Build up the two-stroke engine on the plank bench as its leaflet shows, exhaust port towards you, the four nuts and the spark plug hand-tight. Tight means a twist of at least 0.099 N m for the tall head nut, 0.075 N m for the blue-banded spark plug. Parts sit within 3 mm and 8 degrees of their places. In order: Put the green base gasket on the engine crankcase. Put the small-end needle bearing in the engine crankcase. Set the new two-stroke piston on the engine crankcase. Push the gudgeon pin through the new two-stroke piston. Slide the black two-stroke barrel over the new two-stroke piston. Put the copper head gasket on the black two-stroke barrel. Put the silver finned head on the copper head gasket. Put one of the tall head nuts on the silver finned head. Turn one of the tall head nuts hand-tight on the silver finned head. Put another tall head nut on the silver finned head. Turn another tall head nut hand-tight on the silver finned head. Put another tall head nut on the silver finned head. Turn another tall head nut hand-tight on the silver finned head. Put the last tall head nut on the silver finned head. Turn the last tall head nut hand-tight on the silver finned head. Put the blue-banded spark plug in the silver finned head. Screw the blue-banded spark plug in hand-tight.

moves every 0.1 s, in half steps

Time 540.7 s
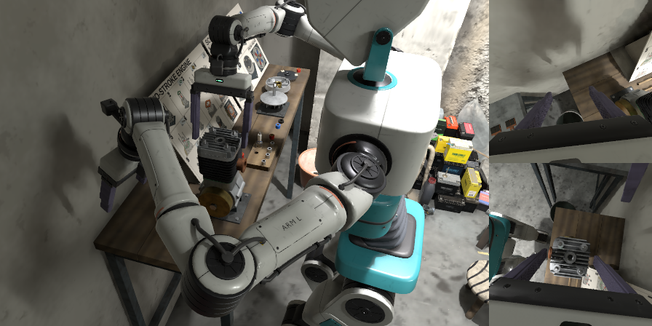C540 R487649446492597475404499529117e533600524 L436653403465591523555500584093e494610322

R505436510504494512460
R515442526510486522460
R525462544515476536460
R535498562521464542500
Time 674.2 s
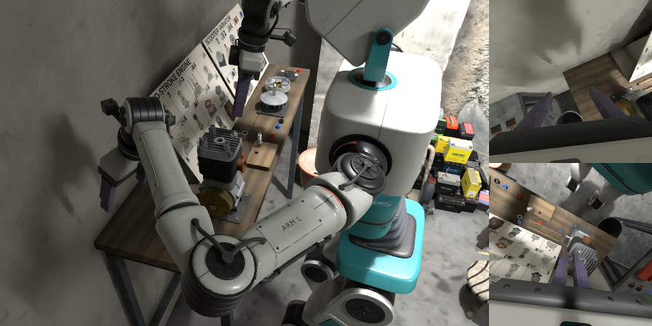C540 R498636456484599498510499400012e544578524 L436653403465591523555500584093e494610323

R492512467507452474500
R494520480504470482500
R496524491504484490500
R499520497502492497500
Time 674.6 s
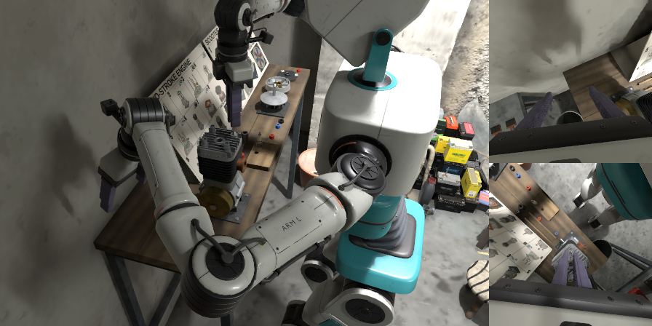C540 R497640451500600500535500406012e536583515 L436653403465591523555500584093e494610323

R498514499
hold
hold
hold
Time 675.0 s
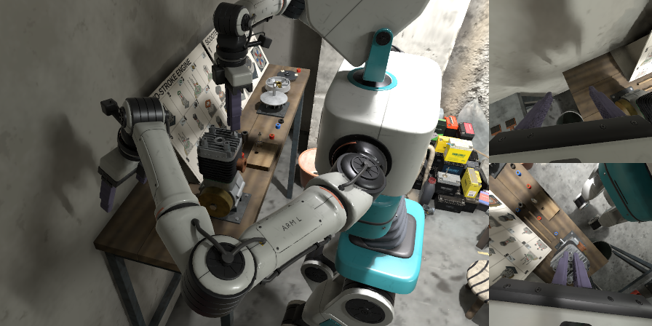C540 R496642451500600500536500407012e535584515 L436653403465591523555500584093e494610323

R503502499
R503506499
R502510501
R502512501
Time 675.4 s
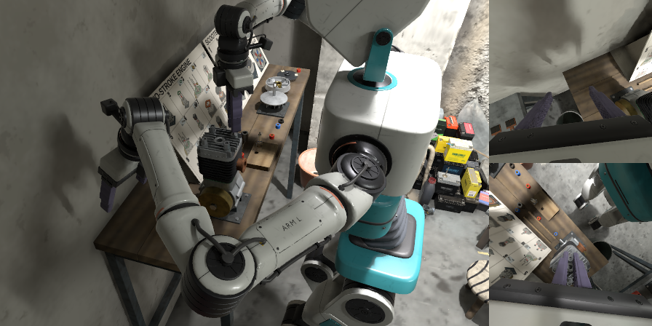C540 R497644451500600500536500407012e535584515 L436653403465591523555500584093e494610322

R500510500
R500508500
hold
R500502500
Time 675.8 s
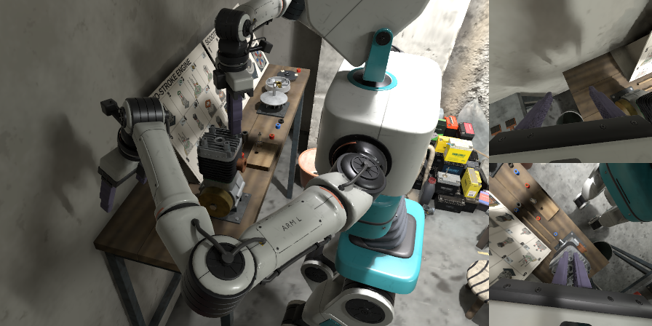C540 R497645451500600500536500407012e535585515 L436653403465591523555500584093e494610322

hold
hold
R500504500
R500506500
R501506498500500500500
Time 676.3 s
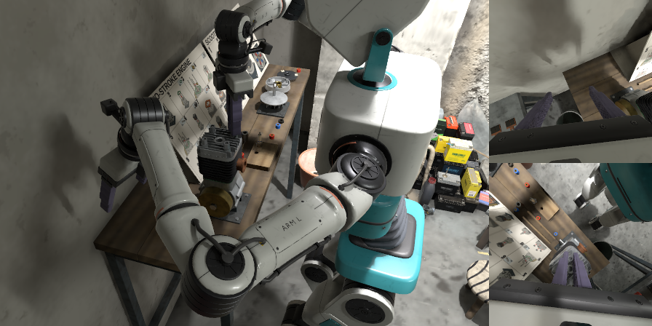C540 R497646451500600500536500407012e535585516 L436653403465591523555500584093e494610322

hold
hold
R501502498500544500500
R501502498500590500500e512476496
R503502499500604500500
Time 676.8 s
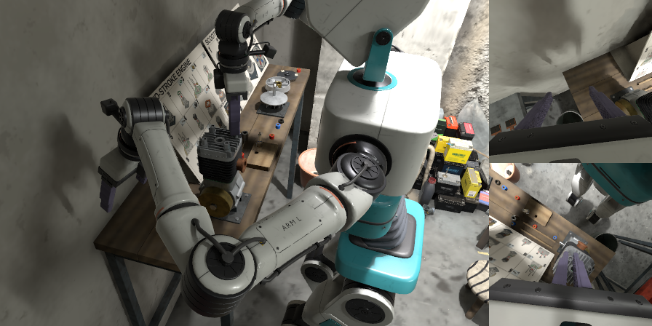C540 R497646451500600500503500400012e536583515 L436653403465591523555500584093e494610322

R502502501500604500500
R502502501500604500500e517470492
R502502501500604500500
R502502501500604500500
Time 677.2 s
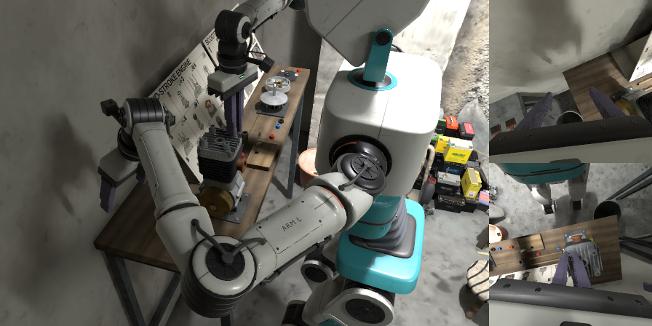C540 R497646451500600500431500428012e539577513 L436653403465591523555500584093e494610322

R502502501500606500500e517470487
R502502501500606500500
R503502502500604500500
R503504502500604500500e521468482
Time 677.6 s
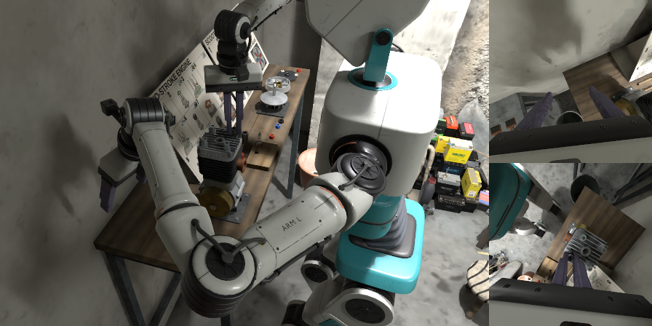C540 R496646451500600500400500500012e543571510 L436653403465591523555500584093e494610322

R503504502500604500500
R503504502500604500500
R503504502500604500500e524470473
R504504500500604500500
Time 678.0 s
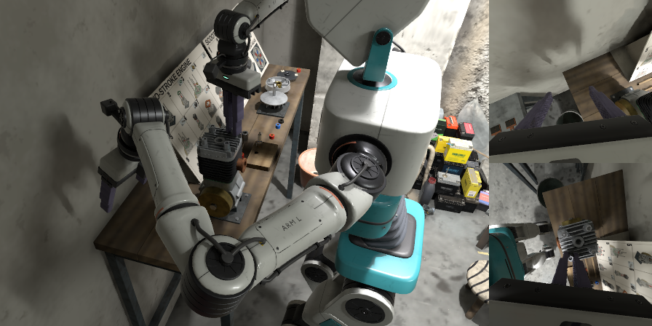C540 R496646451500600500430500572012e547564505 L436653403465591523555500584093e494610322

R506504501501604498500
R506504501501604498500
R506504501501606498500e524472461
R506504501501606498500
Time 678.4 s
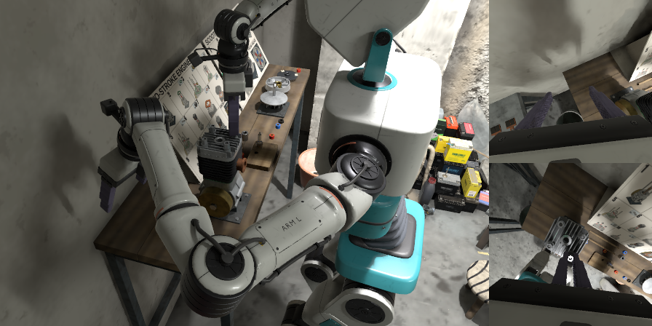C540 R496646451499600500503500600012e552558497 L436653403465591523555500584093e494610323

R504504500500604500500e515484472
R506504499500604500500e505496492
R506504499499604497500e502500497
R506504499498604499500e500500500
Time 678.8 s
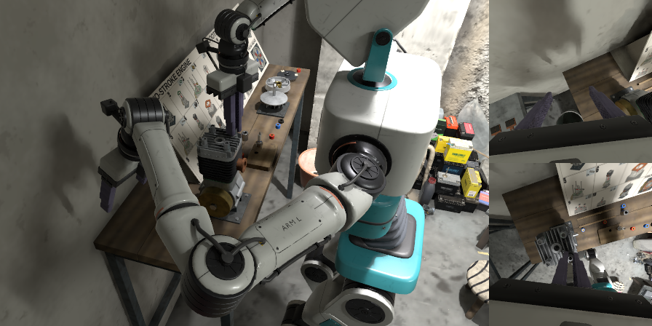C540 R496646451499600500574501567012e555556494 L436653403465591523555500584093e494611323

R506504499500604500500e501498498
R506504499498604499500e498500499
R504504498498598499500e498500499
R504502498498560499500
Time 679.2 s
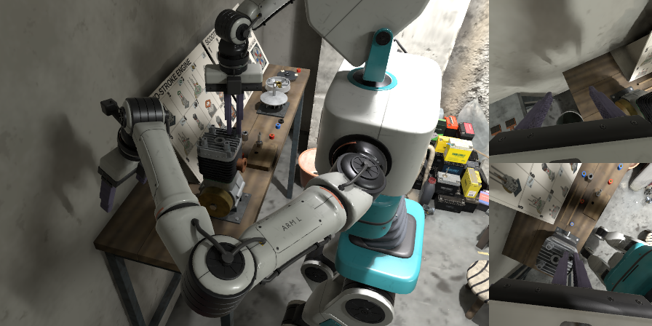C540 R496646451499600500600501495012e555556493 L436653403465591523555500584093e494610322

R504502498498520499500
hold
hold
R500500500500500500500
hold
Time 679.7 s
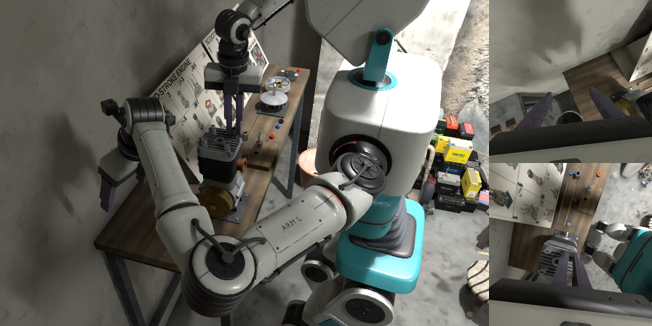C540 R496646451499600500599501485012e555555493 L436653403465591523555500584093e494610322

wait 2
R500500500500498500510
R500500500500498500509
R500500500500500500500
hold
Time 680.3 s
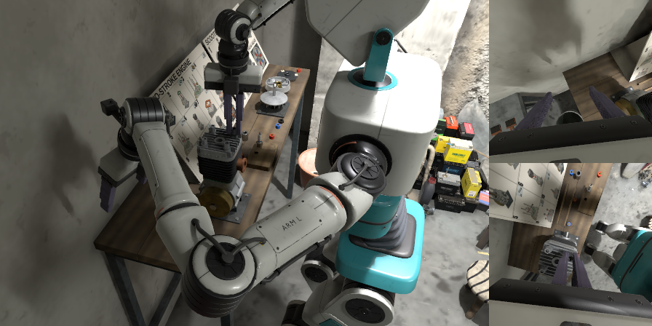C540 R496646451499600500599501486012e555555493 L436653403465591523555500584093e494610322

hold
hold
R501500498500482500500
R503502499500444500500
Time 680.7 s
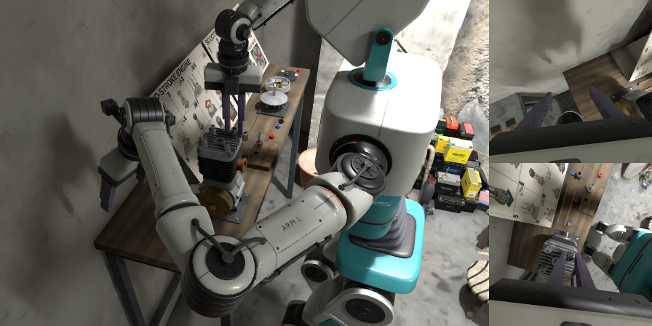C540 R496646451499600500600501491021e555556493 L436653403465591523555500584093e494610322

R503502499499412497500
R501502498501402498500
R500502500500402500500
R500500500500400500500
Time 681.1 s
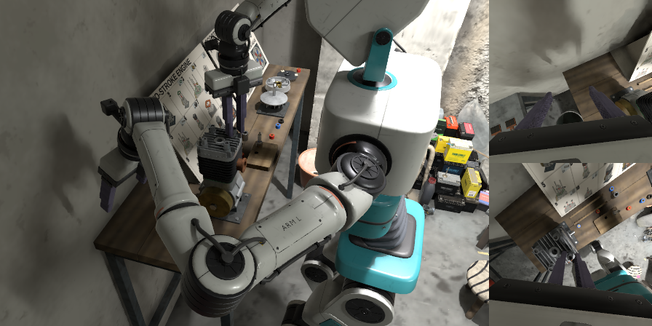C540 R497646451500600500581500558021e550561501 L436653403465591523555500584093e494610322

R500500500500400500500
R500500500500402500500e482524524
R500500500500402500500
R500500500500400500500
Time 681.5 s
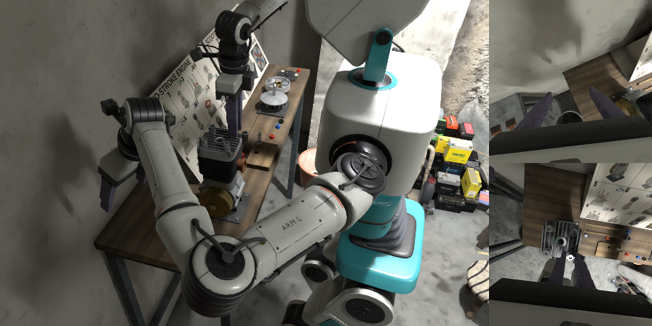C540 R497646451500600500519500598021e545567507 L436653403465591523555500584093e494610322

R500500500500400500500
R500502500500402500500
R500500500500402500500e484526514
R500500500500400500500
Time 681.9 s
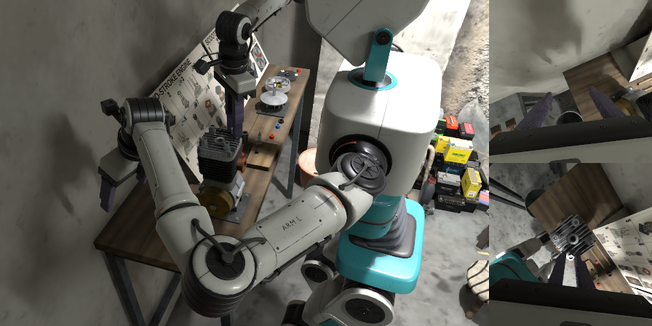C540 R497646451500600500446500584021e541573512 L436653403465591523555500584093e494610322

R500500500500400500500
R500500500501402498500
R500500500501402498500e487522506
R501502498500400500500
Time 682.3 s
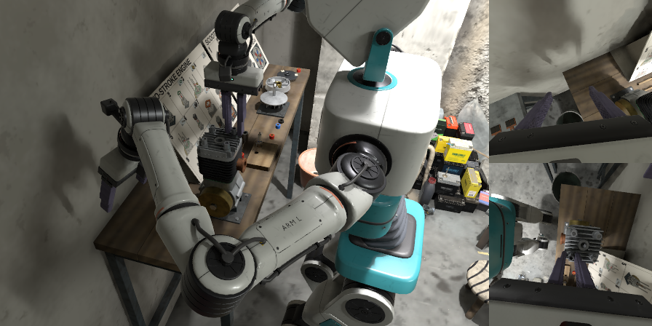C540 R497646451500600500403500524021e538579514 L436653403465591523555500584093e494610322

R500500500500400500500
R500500500500402500500
R500500500500402500500
R500500500500400500500e491520504
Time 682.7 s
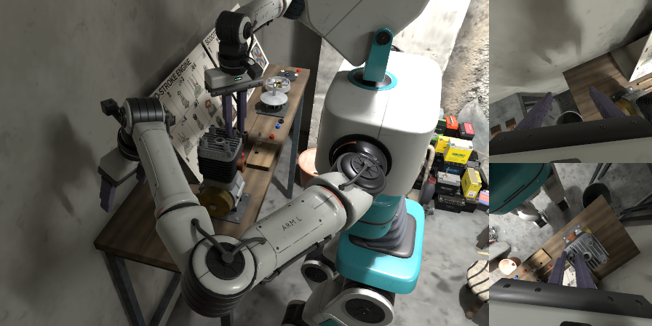C540 R497646451500600500413500450021e535585516 L436653403465591523555500584093e494610322

R500500500500416500500
R500500500500456500500
hold
hold
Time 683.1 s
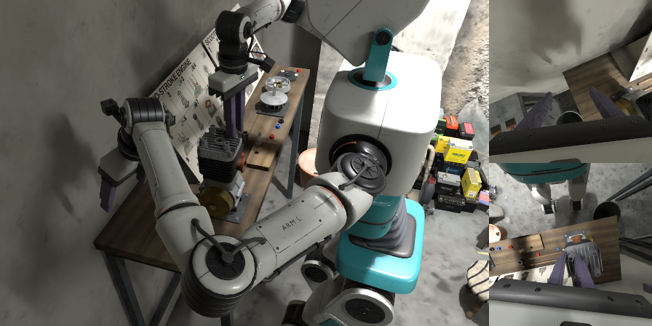C540 R497646451500600500439500421021e534588516 L436653403465591523555500584093e494610322

R500500500502500501479
hold
hold
hold
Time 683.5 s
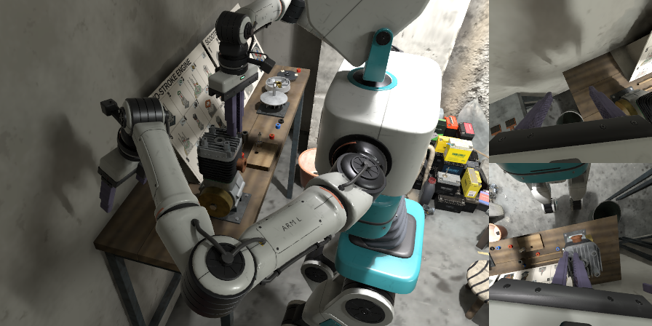C540 R497646451499600500439500421012e534587516 L436653403465591523555500584093e494610322

R501500503500516500500
R502500501501556498500
R502502501499588497500
R501502503498600499500
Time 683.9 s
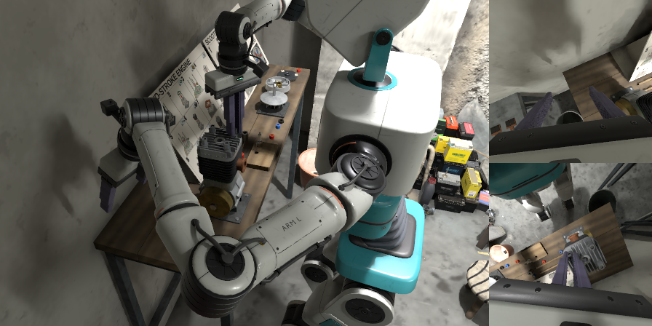C540 R497646451500600500415500448012e535585515 L436653403465591523555500584093e494610322

R501502503500602500500e515470495
R502502504500602500500
R503502502500602500500
R503502502500602500500
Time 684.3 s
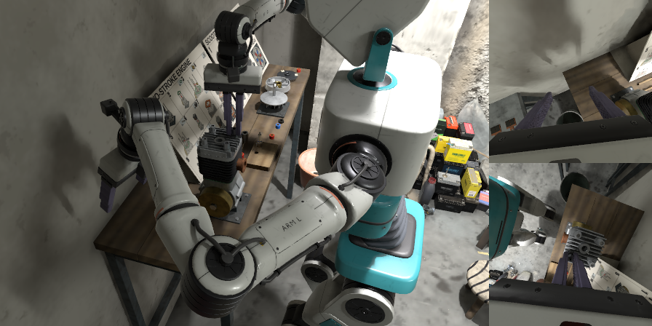C540 R496646451500600500402500522012e538580514 L436653403465591523555500584093e494610322

R505502503500602500500e516470489
R505502503501602498500
R505502503501602498500
R506502501500602500500
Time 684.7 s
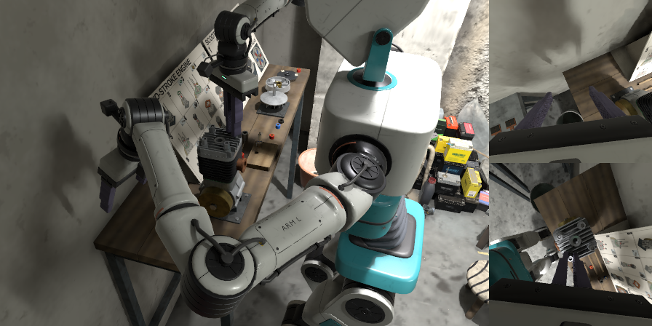C540 R496646451499600500445500584012e541574512 L436653403465591523555500584093e494610322

R506502501498602499500e521468482
R506502501499602497500
R507502500501602498500
R507502500501602498500
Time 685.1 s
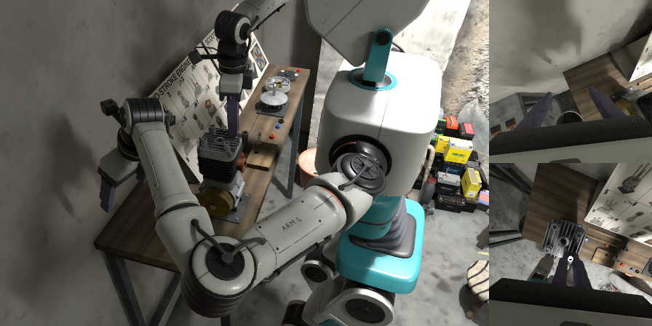C540 R496646451499600500519500598012e545567508 L436653403465591523555500584093e494610323

R507502500499602497500
R507502500499602497500
R506502499498602499500e524470465
R507502497498602499500
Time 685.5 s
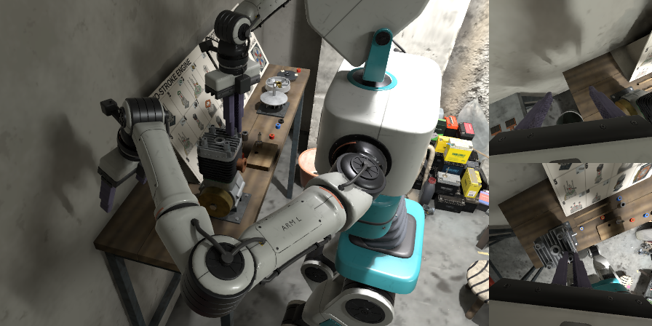C540 R496646451499600500582501557012e550561502 L436653403465591523555500584093e494610323

R507502497498602499500
R504502498498602499500
R504502498498602499500
R504502498498602499500
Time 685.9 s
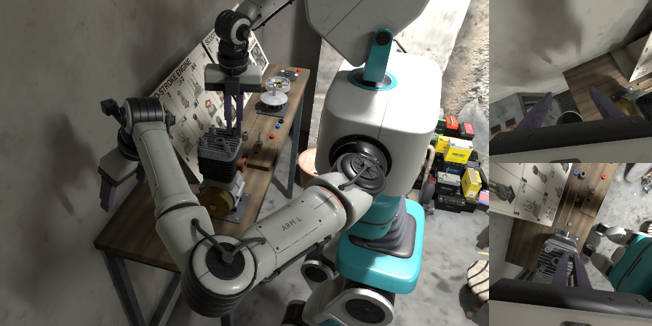C540 R496646451499600500599501483012e555556494 L436653403465591523555500584093e494610323

R504502498500586500500
R502502497500546500500
hold
R501502498500502500500
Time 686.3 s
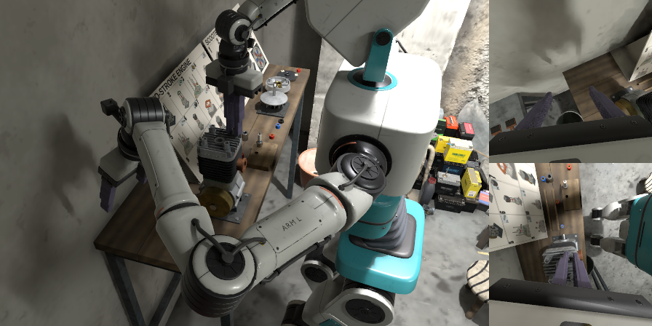C540 R497647451499600500584501446012e557554489 L436653403465591523555500584093e494610323

hold
hold
R501502498500500500510
R501502498500500500509
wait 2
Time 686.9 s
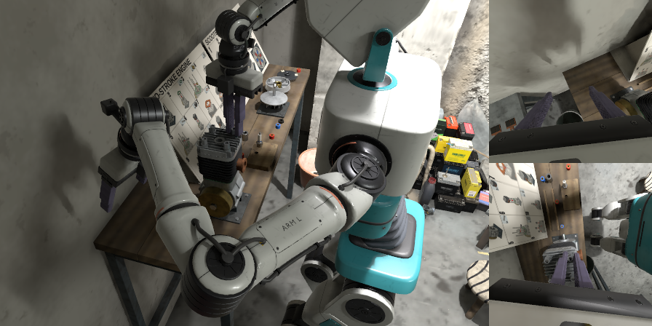C540 R497647451499600500584500446022e557554489 L436653403465591523555500584093e494610323

R501500498
hold
R500500500500482500500
R500500500501442498500
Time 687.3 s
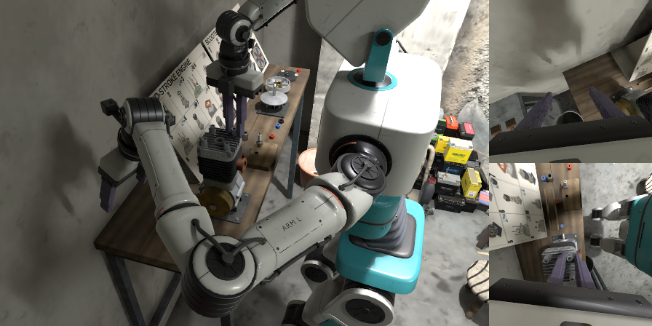C540 R497647451499600500587501451021e557554489 L436653403465591523555500584093e494610322

R500500500501408498500
R499500502500396500500
R499500502500396500500
R500500500500396500500e478522536
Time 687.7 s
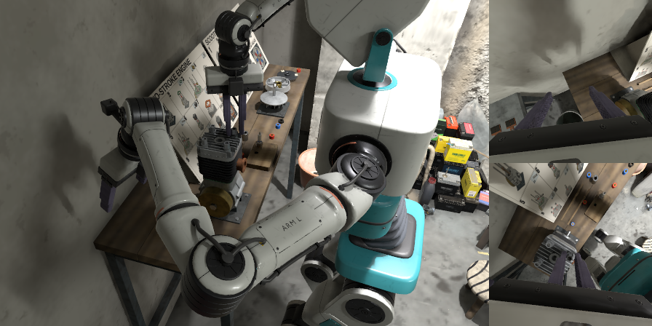C540 R497647451500600500597500523021e552559498 L436653403465591523555500584093e494610322

R498500499500394500500
R500500500500394500500
R500500500500396500500
R500500500500396500500e480528525
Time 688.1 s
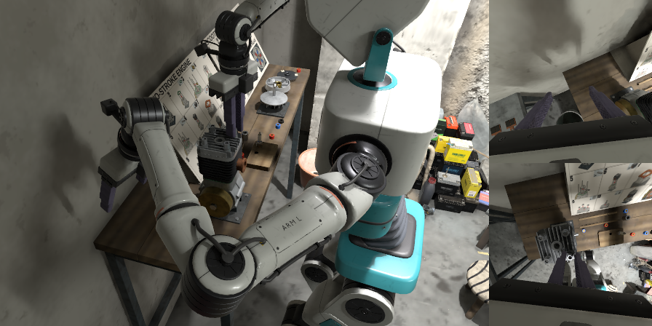C540 R497647451500600500551500586021e547565506 L436653403465591523555500584093e494610322

R500500500500396500500
R500500500500396500500
R500502500500394500500
R500500500500394500500e482528514
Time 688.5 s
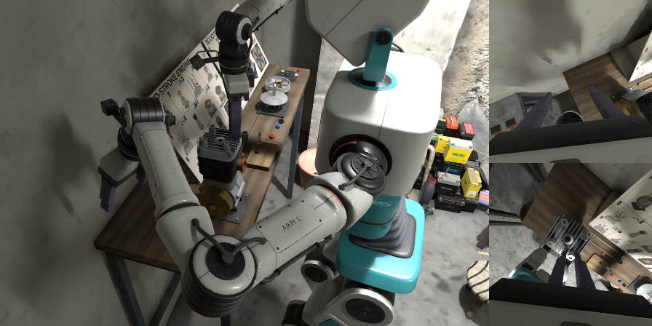C540 R497647451500600500473500596021e542572511 L436653403465591523555500584093e494610322

R500500500500396500500
R501500498500396500500
R500500500501394498500
R500500500501394498500e484526507
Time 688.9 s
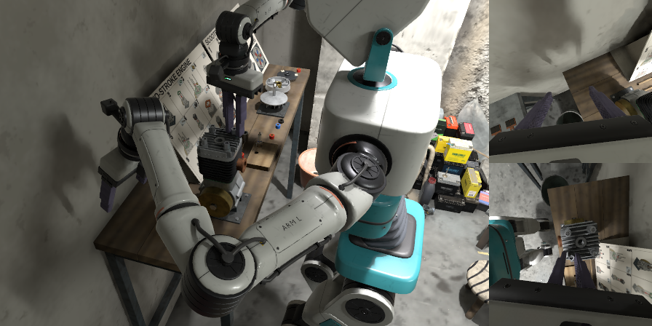C540 R497647451500600500412500547021e538578514 L436653403465591523555500584093e494610322

R498500499500396500500
R500500500500396500500
R502502501500394500500
R500502500500394500500e490522505
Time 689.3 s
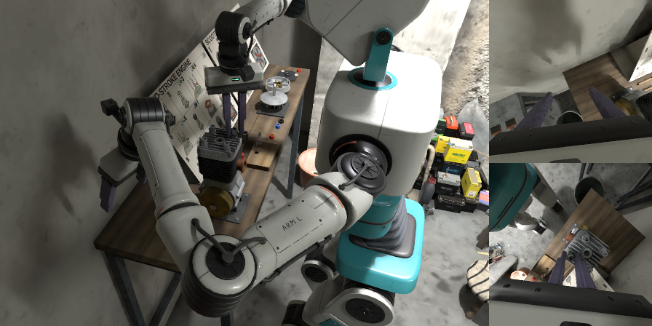C540 R497647451500600500405500469021e535584516 L436653403465591523555500584093e494610322

R500500500500396500500
R500500500502396501500
R500500500502394501500
R500500500501394498500
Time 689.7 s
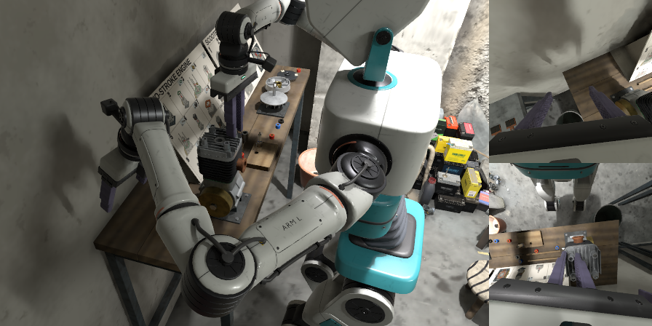C540 R497647451499600500456500410021e533590517 L436653403465591523555500584093e494610322

R500500500501412498500
R501500498500454500500
R500500500500486500500
hold
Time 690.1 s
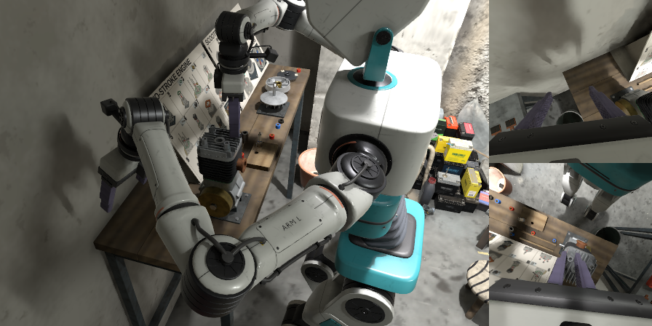C540 R497647451500600500496500400021e532593517 L436653403465591523555500584093e494610322

R500500500500502500479
hold
hold
hold
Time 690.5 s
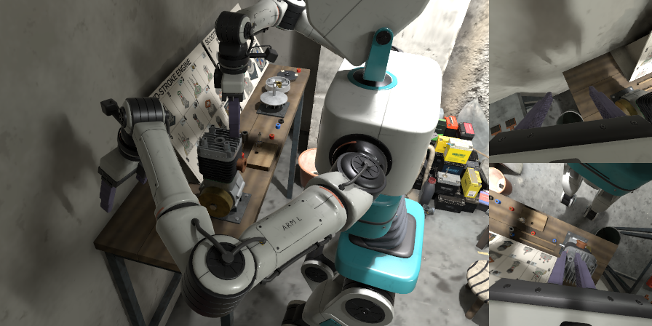C540 R497647451500600500495500400021e532593517 L436653403465591523555500584093e494610322

hold
hold
R500500500500516500500
R500502500500558500500e508482498
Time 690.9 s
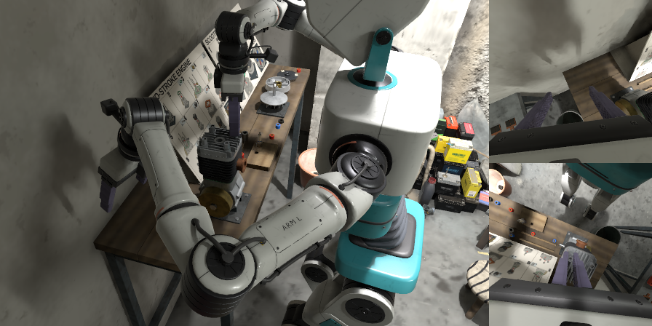C540 R497647451500600500491500400012e532592516 L436653403465591523555500584093e494610322

R500502500500592500500
R500502500500606500500
R499502502500608500500
R501502503500606500500
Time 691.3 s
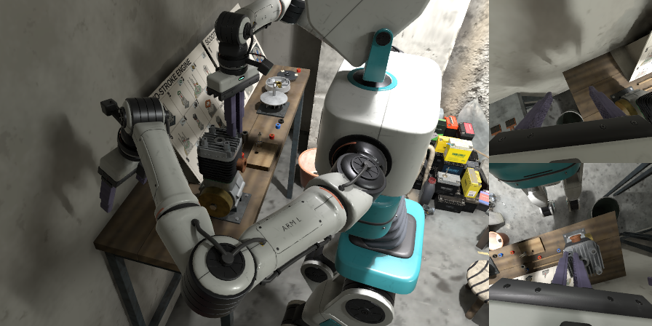C540 R497647451500600500425500434012e534587516 L436653403465591523555500584093e494611322

R501502503500606500500e514470497
R501502503500608500500
R502502504500608500500
R502502504500606500500
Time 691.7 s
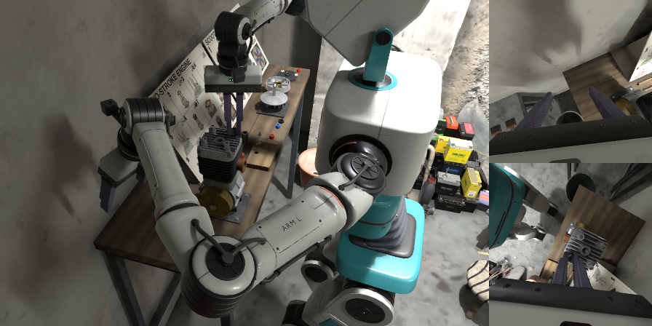C540 R496647451500600500401500510012e537581514 L436653403465591523555500584093e494610322

R505502503500606500500e517470492
R505502503500606500500
R505502503501606498500
R505502503501606498500e518468486
